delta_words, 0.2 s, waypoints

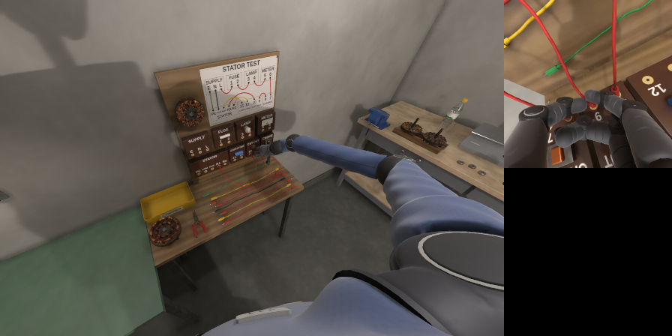R 48 810 925, -35 71 61, -93 -36 -12, 0, tips 0 -13 167, 15 3 172, -15 -25 119. Base. Head -20 45. Camera 932, 0 71 70, 100 0 0

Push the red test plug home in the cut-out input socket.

R left 5 away 7 tipaway 0t500511496i500488497m500500501
